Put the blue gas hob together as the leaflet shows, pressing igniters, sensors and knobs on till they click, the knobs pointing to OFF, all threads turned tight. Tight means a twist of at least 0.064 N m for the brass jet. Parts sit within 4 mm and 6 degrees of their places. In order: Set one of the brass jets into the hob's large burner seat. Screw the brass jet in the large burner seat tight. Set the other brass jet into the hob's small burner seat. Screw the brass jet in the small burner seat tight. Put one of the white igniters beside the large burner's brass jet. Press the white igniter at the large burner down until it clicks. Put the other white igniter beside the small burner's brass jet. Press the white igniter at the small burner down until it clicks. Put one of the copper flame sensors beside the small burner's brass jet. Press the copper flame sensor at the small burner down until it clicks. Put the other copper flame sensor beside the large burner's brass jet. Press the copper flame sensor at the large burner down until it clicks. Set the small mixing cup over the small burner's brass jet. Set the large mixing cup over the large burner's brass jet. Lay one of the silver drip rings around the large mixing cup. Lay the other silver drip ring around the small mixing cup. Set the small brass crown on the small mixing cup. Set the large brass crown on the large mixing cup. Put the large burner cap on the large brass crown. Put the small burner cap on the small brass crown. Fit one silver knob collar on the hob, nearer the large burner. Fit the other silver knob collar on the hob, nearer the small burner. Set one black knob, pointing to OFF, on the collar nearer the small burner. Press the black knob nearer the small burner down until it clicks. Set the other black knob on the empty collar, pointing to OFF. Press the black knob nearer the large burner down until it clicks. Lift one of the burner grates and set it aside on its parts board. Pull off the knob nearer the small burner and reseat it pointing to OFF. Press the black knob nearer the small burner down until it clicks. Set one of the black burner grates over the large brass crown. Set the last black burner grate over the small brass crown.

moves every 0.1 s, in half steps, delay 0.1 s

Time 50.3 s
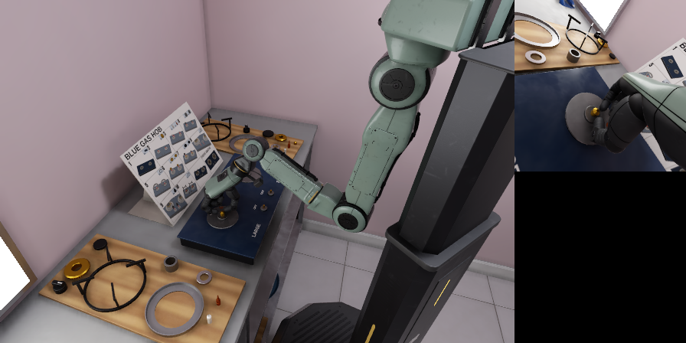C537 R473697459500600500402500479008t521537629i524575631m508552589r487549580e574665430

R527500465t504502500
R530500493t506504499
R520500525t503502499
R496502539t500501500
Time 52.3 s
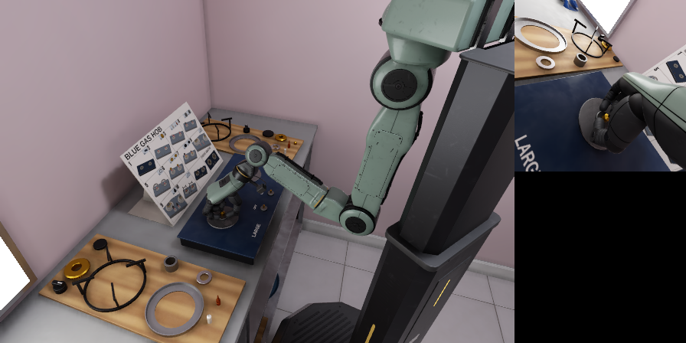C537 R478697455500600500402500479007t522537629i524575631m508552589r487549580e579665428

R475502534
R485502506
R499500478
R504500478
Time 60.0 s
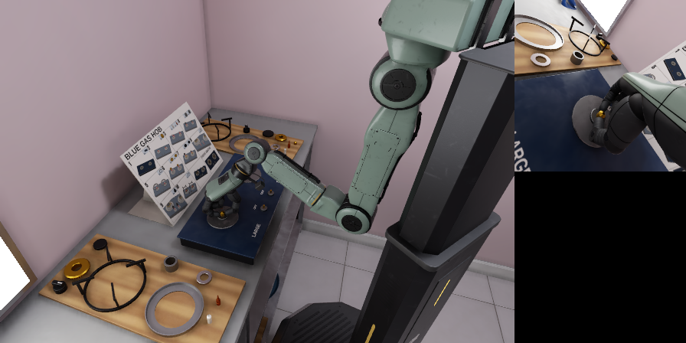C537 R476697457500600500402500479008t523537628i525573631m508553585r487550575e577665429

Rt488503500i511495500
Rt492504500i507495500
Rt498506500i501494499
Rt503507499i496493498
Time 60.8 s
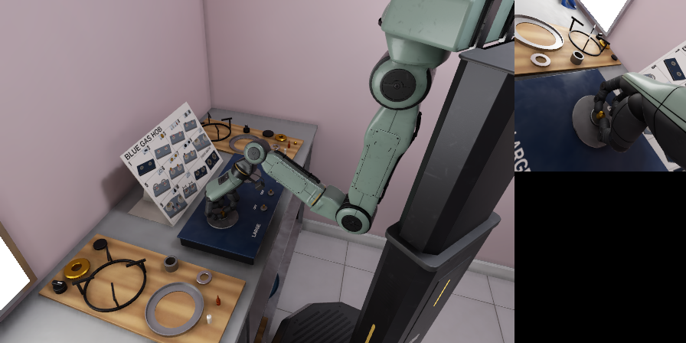C537 R476697457500600500402500479000t512544629i533565631m508553585r487550575e577665429

Rt507502498i496497498
Rt508502498i496497497
Rt509503498i496497497
Rt508504498i496497498
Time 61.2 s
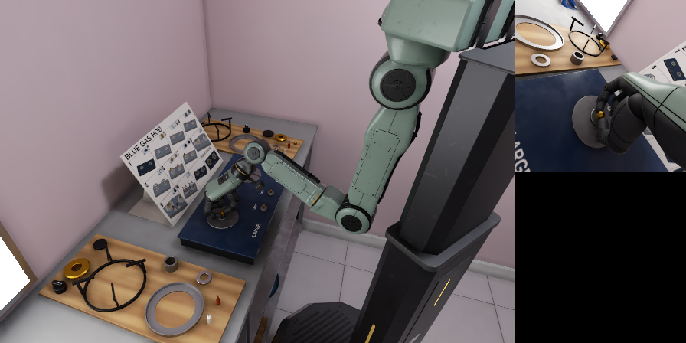C537 R476697457500600500402500479000t517540629i529567631m508553585r487550575e577665429

Rt507505498
hold
Rt503498500i499502500
Rt503497499i499505500
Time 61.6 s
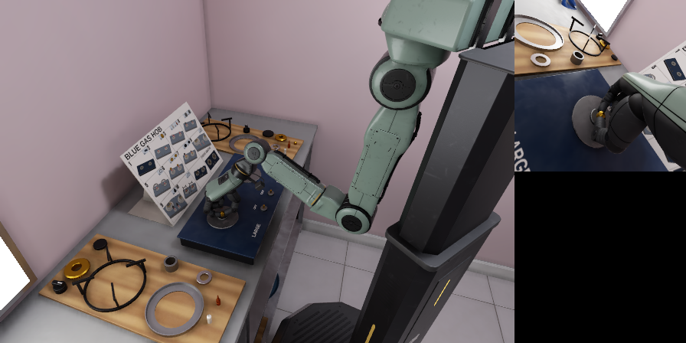C537 R476697457500600500402500479002t522540629i525568631m508553585r487550575e577665429

Rt501497500i499505500
Rt496498500i503503500
Rt490500500i508500500
Rt488502500i511496500
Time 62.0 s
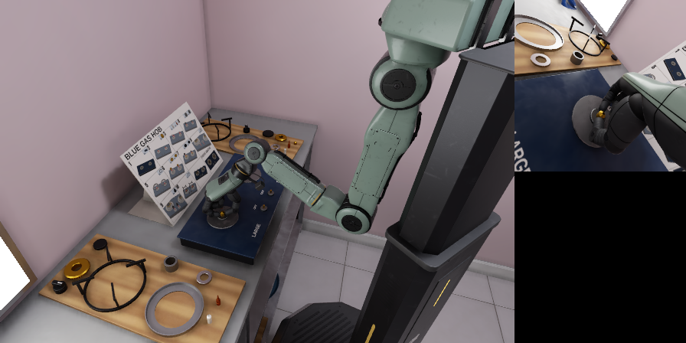C537 R476697457500600500402500479007t523537629i525573631m508553585r487550575e577665429

Rt490504500i508495500
Rt496505500i503494500
Rt502507499i498494499
Rt505508499i495493498
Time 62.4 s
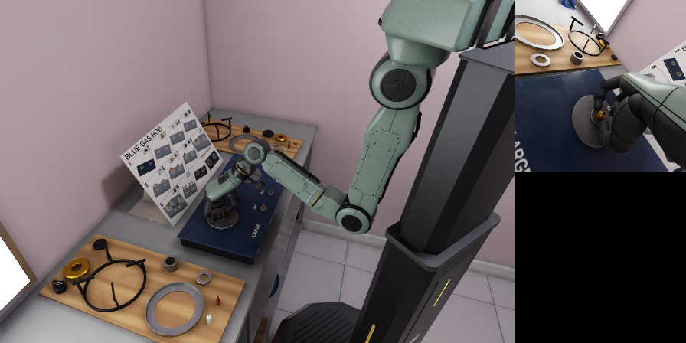C537 R476697457500600500402500480002t510540629i536568631m508553585r487550575e577665429

Rt506505499
hold
Rt505503499
Rt506503498i496497497
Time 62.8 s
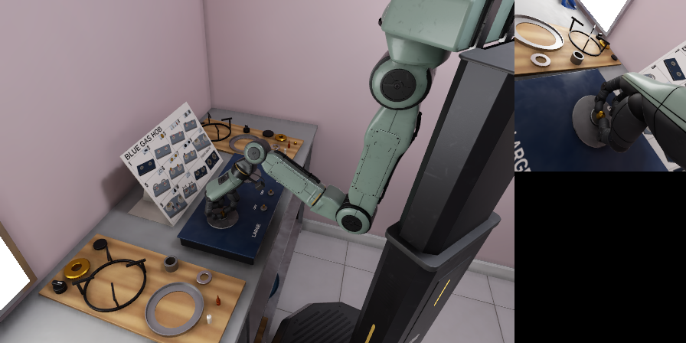C537 R476697457500600500402500479000t513543629i533565631m508553585r487550575e577665429

Rt507502498
Rt508502498i495497497
Rt509503498i496496498
Rt508504498
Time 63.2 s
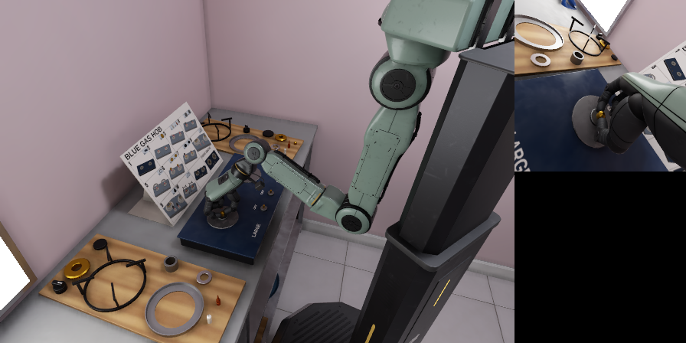C537 R476697457500600500402500479001t518540629i528567631m508553585r487550575e577665429

Ri498496498
Rt503499500i498502500
Rt503497500i499505500
Rt502497499i499506500
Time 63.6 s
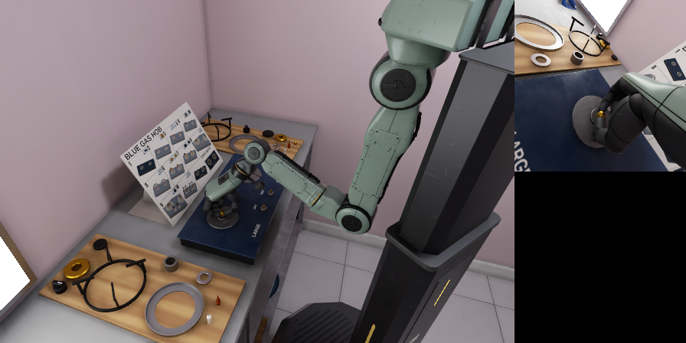C537 R476697457500600500402500479004t523538629i524570631m508553585r487550575e577665429

Rt499498499i502504500
Rt493500500i506501500
Rt488501500i510497500
Rt488503500i510495500
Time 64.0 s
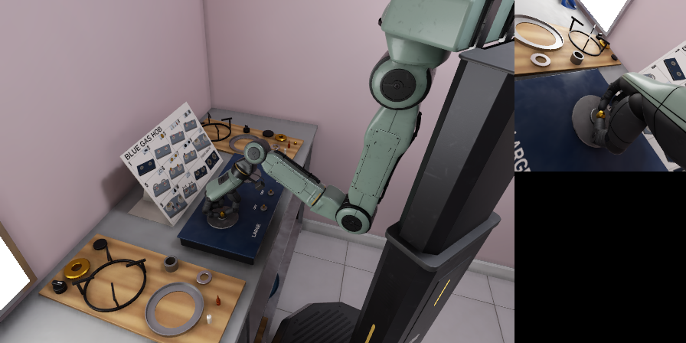C537 R476697457500600500402500480007t517537628i530573631m508553585r487550575e577665429

Rt493504500i505494500
Rt500506500i500493499
Rt504508499i496493498
Rt505507499i495493498
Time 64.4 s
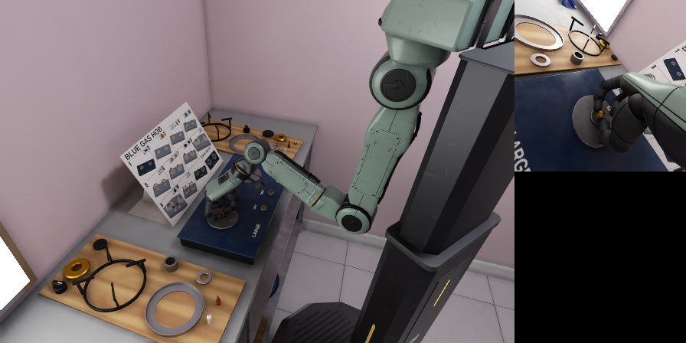C537 R476697457500600500402500480000t512543628i534565630m508553585r487550575e577665429

Rt505504499i497496498
Rt505503499i497497498
Rt506503498i496497498
Rt507502498i496497498
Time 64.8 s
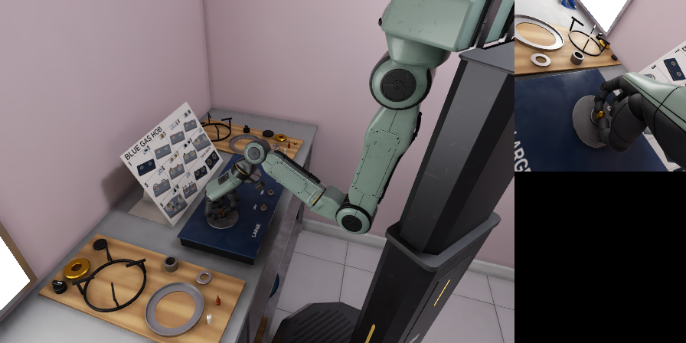C537 R476697457500600500402500479000t513543629i532566631m508553585r487550575e577665429

Rt508502498i496497498
Rt509503498i496497498
Rt508504498i496497498
hold
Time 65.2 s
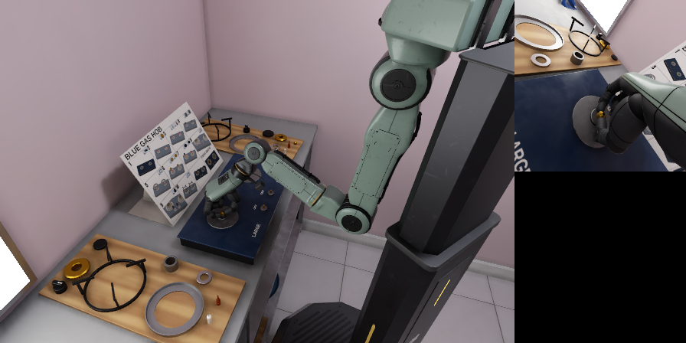C537 R476697457500600500402500479001t520540629i526568631m508553585r487550575e577665429

Rt505505498
Rt503498500i499503500
Rt503497500i499506500
Rt501497500
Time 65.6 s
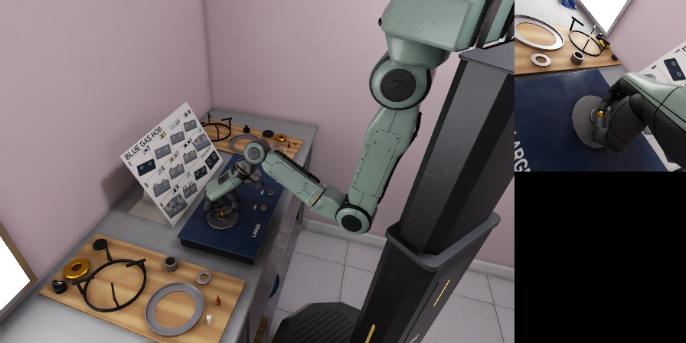C537 R476697457500600500402500479005t523538629i525571631m508553585r487550575e577665429

Rt495498500i504503500
Rt490500500i509499500
Rt487503500i511495500
Rt491504500i507494500
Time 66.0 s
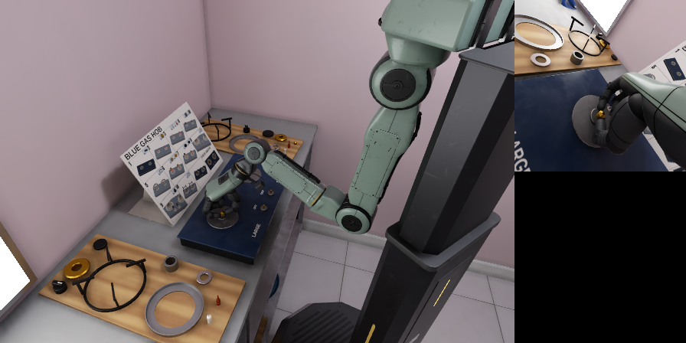C537 R476697457500600500402500480006t514537629i533572631m508553585r487550575e577665429

Rt497506499i502494499
Rt503507499i497493499
Rt505508498i495493498
Rt505504499
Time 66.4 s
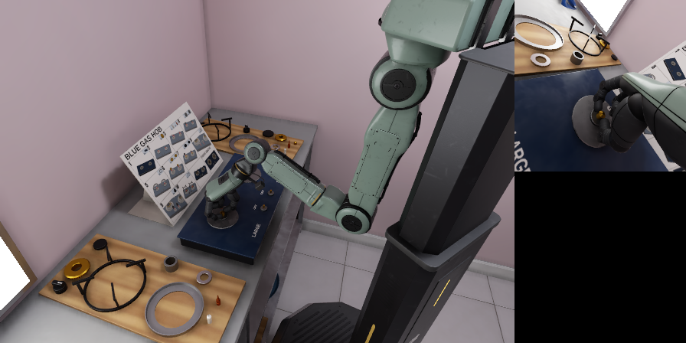C537 R476697457500600500402500480000t512544628i533565631m508553585r487550575e577665429

Rt505503499
Rt506503499i497497498
Rt507503498
Rt508502498i496497497
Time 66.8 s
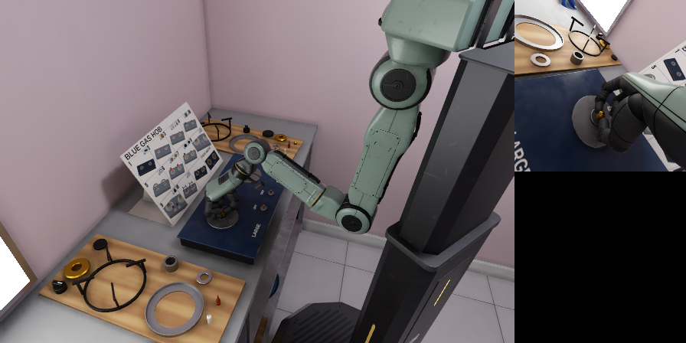C537 R476697457500600500402500479000t513543629i532566631m508553585r487550575e577665429

Rt508503498i495497497
Rt508503498i495497497
Rt507504498
Ri499496498
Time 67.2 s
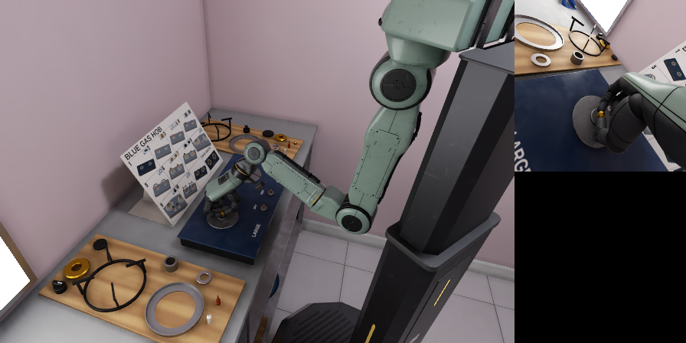C537 R476697457500600500402500479002t520540629i525568630m508553585r487550575e577665429

Rt504504498i500497498
Rt503500499i500501500
Rt503497499i499505500
Rt502497500i499505500
hold
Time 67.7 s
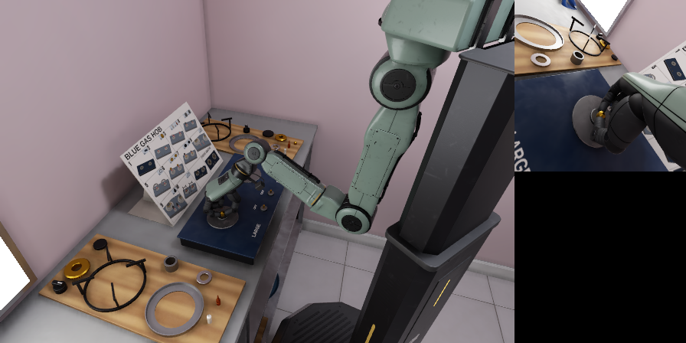C537 R476697457500600500402500479005t524538628i525571630m508553585r487550575e577665429

Rt499499500
hold
Rt499500500
Ri500501500m500500501
Rt499500501i499503500m500499504r500498504
hold
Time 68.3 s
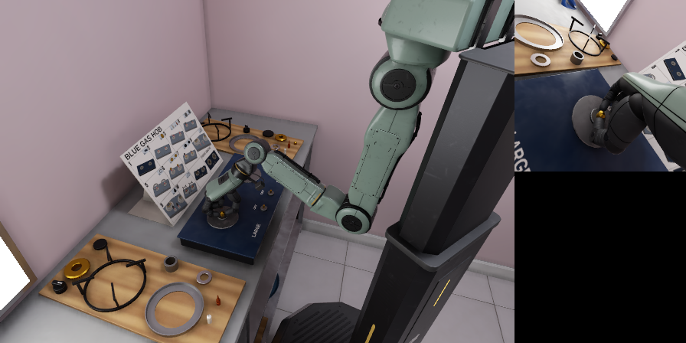C537 R476697457500600500402500480008t523537628i524574630m508553586r487550575e577665429

Rt499502500i500498500m500500503r500499504
Rt500505500i501495500
Rt500505500
Rt500499500i500495500
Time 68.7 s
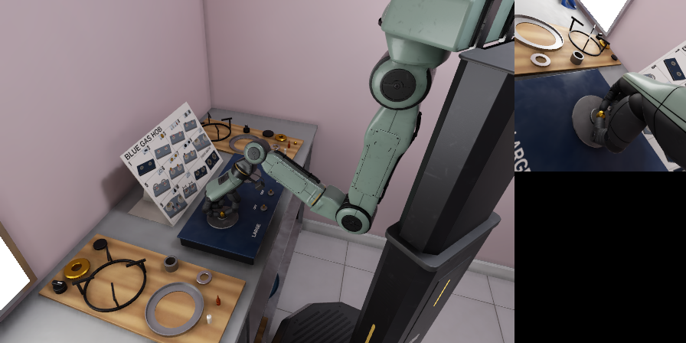C537 R476697457500600500402500480005t522539629i524572631m508553589r487549580e577665429

Ri500495500
Rt500499499i500499500
Rt501508496i501494496m500500498r500500498
Rt502516493i503488492m500500496r500500496
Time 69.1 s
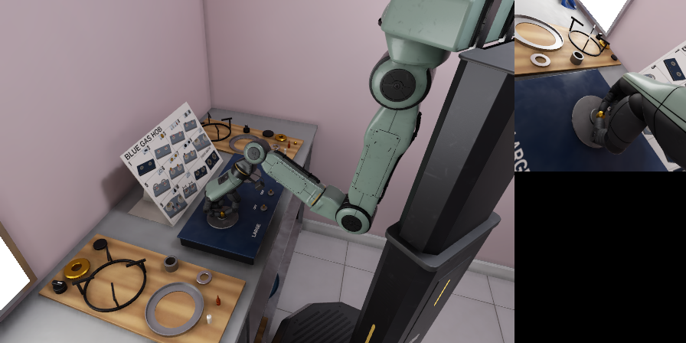C537 R476697457500600500402500479004t522538628i524569630m508553589r487549580e577665429

R500500500500504500500t502519491i503484490
R500498500500518500500t502515493i502486492m500500496r500500496
R502496499501530502500t502512495i500489495m500500496r500500497
R502496499501536502500i500490495m500500496r500500497
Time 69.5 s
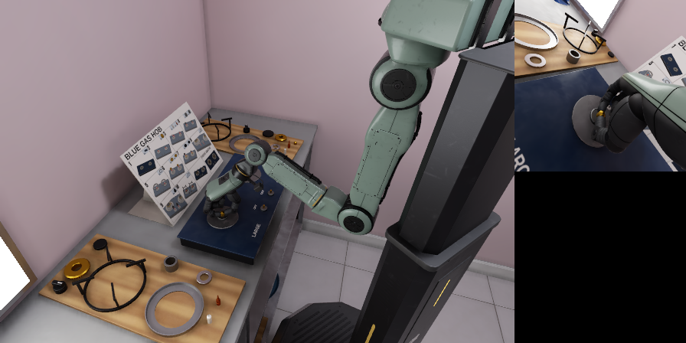C537 R476697457499600500400499492001t521541628i525568629m508553584r487549575e579666427

R501496502500538500500t503510496i501492496m500500496r500501497
R501498502500538500500t503508497i501493497m500500496r500501497
R501498502500538500500t504509496i502492496r500501497
R501498502500538500500t504511495i502491495m500500497r500501497
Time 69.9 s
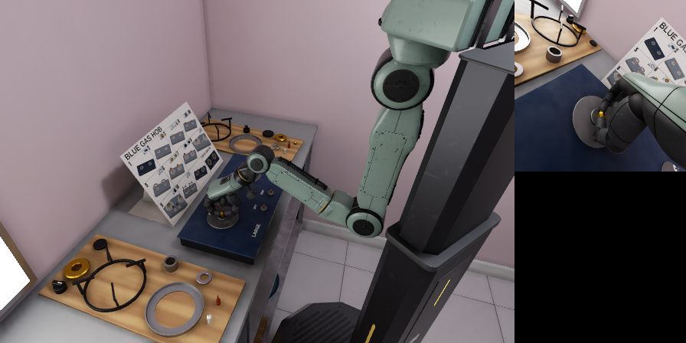C537 R476697457499600500402499518002t520540629i524568630m508553579r487550571e583665426

R502498499500536500500m500501497r500501497
R502498499500536500500t504509496i501493496
R502498499500538500500t504510495i501491495r500501498
R502498499500538500500t504512494i502489494
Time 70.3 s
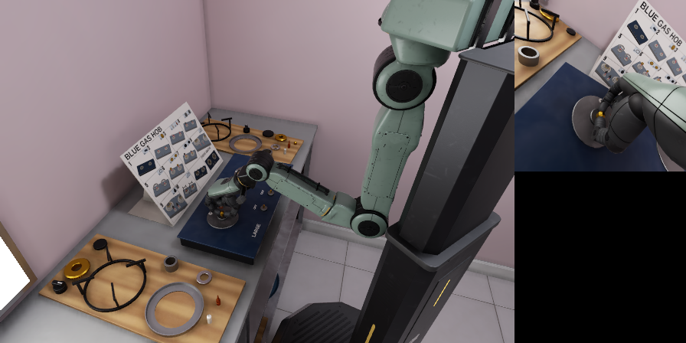C537 R476697457499600500412499548002t521540628i525568630m508554576r487551568e585665426

R500498500500536500500t503511495i501490495
R500498500500536500500t503509496i501492496m500501499
R502498499500538500500t504510496i501492496
R502498499499538498500t505512494i502490494
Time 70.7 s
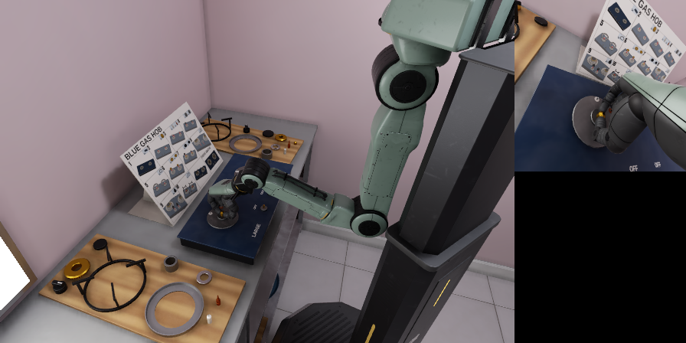C537 R477697457498600500430499571002t520541628i524568630m508555575r487551567e583665426

R502498499499536498500t505514493i503488493
R502498499501536497500t505512494i502490494
R501498497502534499500t506514493i502488493
R499498498500520500500t506516493i501486492m500499501
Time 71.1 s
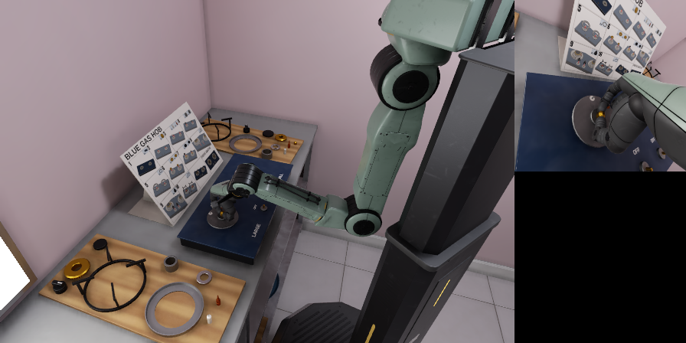C537 R477697457499600500452499587002t520541628i526568630m508555575r487551567e578665427

Rt506518491i502484490
hold
Rt502513493i501487492m500500499
Rt501509496i500491495
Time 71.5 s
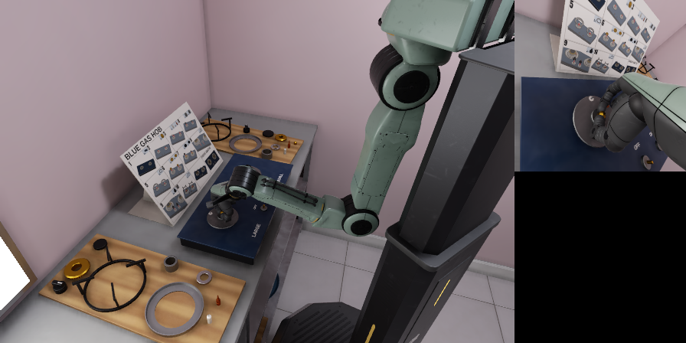C537 R477697457499600500454499589000t524542628i527568630m508554576r487551567e577665427

R501498502500502500500t500503499i500497499m500501500
Rt500499500i501500500m500500501
Ri501501500
Rt500499500
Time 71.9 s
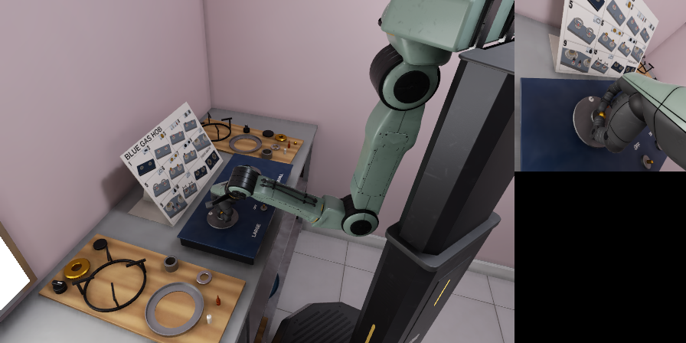C537 R477696457499600501455499589002t524540628i526569631m508554576r487551567e577665427

Ri500501499
R503496501t500500499
R505476504t500496500i500505500r500500501
R509460518t499491500i498511500m500499506r500498506
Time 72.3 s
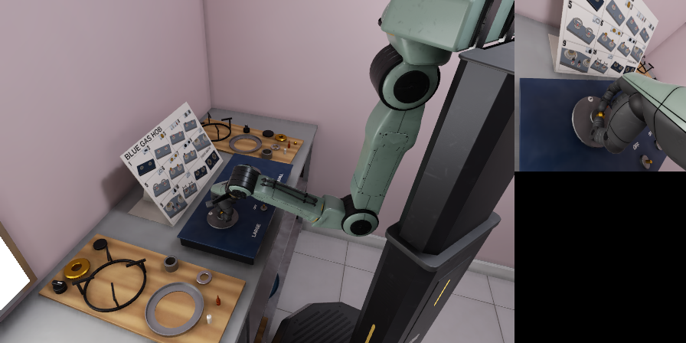C537 R477696457499600500455499589004t524539628i527571630m508554576r487551567e577665427

R527472551499504498500i497510500m500498509r500497508
R546492582499508498500t498497500i497505500m500498509r500497508
R554500591500508500500t499501500m500500507r500499506
R555500593500508500500m500501505r500500504
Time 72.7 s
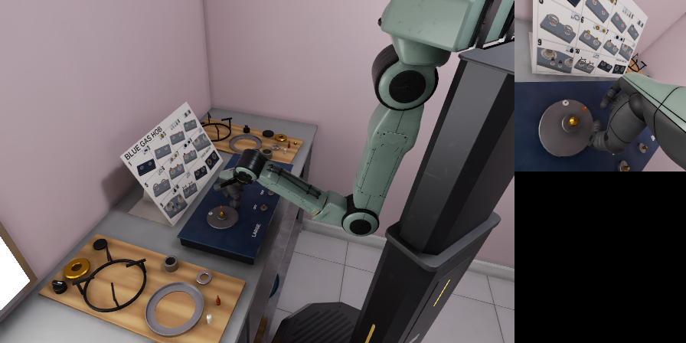C537 R484691470500600499458500591015t523532628i524580630m508552585r487548576e578665427

R553500594500508500500r500500503
R553500594503510501500r500500502
R553500594503508501500
R553500594502506499500
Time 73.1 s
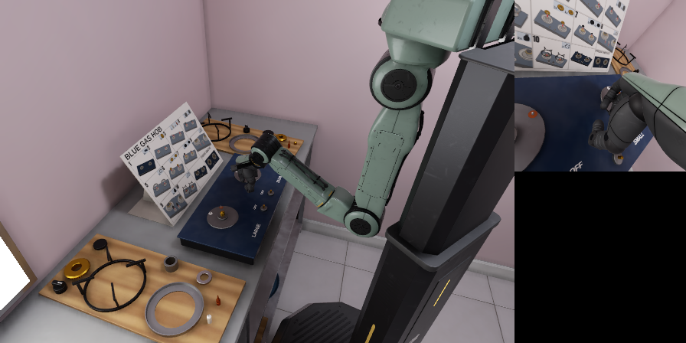C537 R496691491499600499464501593014t522533628i523580630m508553589r487548579e582666426

R553500594502508499500
R552500592502508499500
R552500592502506499500
R553500594502506499500
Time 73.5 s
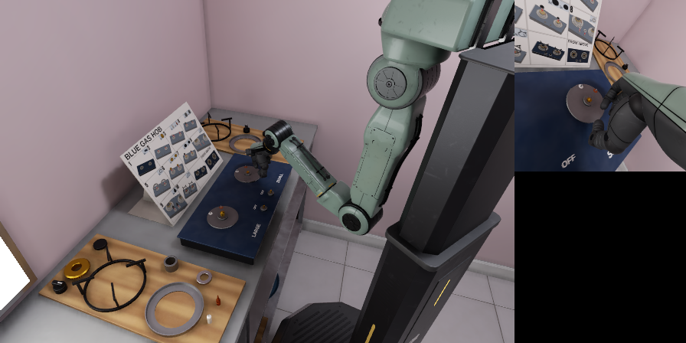C537 R510691515499600498469501595014t522533628i523580630m508553589r487548580e578665430

R553502594
R551500595
R551500595
R553500594
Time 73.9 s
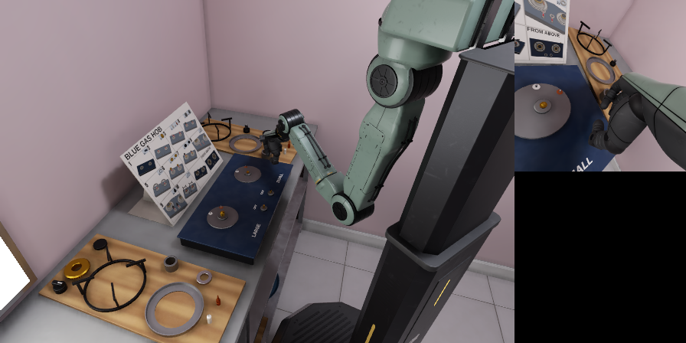C537 R522691536499600499470501595014t522533628i523580630m508553589r487548580e574665439

R553500594
R553500594
R553500594
R552500592502498499500
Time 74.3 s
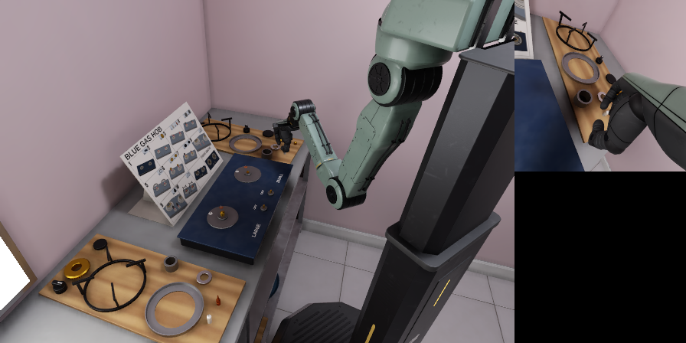C537 R534691557499600499470501595014t522533628i523580630m508553589r487548580e572662453

R550498593504494498500
R553498594503494501500
R552500592503494501500
R551506591502494499500
